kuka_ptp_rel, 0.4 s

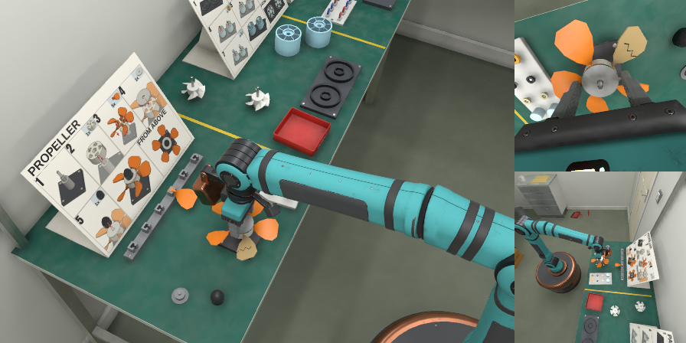R joints 0 5 102 0 73 -4, 699 0 889, 0 0 -100, -7 100 0, 65. Camera 395 512 1920, 27 -52 -81, -87 -49 2

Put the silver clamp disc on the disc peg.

PTP_REL {A1 0.00, A2 0.15, A3 0.03, A4 0.00, A5 -0.17, A6 0.00}
GRIP(74.7)
